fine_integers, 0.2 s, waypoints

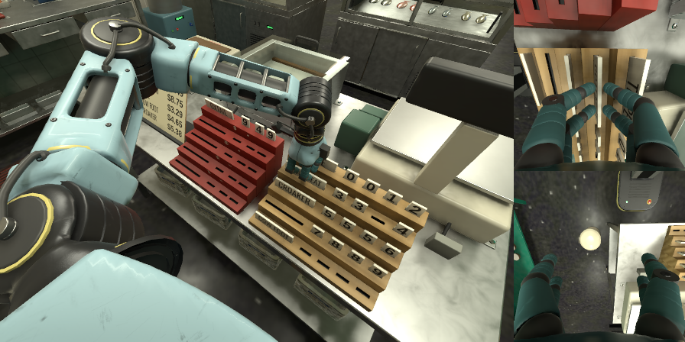R 375 -426 340, 0 0 -100, 0 100 0, 112, tips 19 -66 131, 19 66 131, -19 66 131, -19 -66 131. L 487 192 150, 20 0 -98, 98 0 20, 10, tips 19 13 131, 19 -13 131, -19 -12 131, -19 13 131. Base. Head 39 50. Camera 113 47 599, 50 40 -77, 63 -78 0
37545,-42566,33962,0,-31395,-32,11170,1858,-6584,13116,1857,6569,13121,-1857,6569,13122,-1857,-6569,13122,48671,19227,15025,21087,21202,2229,963,1861,1297,13110,1857,-1286,13097,-1857,-1249,13095,-1857,1264,13099,0,0,0,6801,8741

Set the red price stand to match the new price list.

37545,-42534,33974,-1,-31392,-16,11170,1858,-6583,13117,1857,6567,13123,-1857,6567,13123,-1857,-6567,13123,48664,19334,13376,21072,21174,2259,960,1861,1303,13154,1857,-1276,13101,-1857,-1316,13105,-1857,1298,13111,5,-15,-1,6793,8739
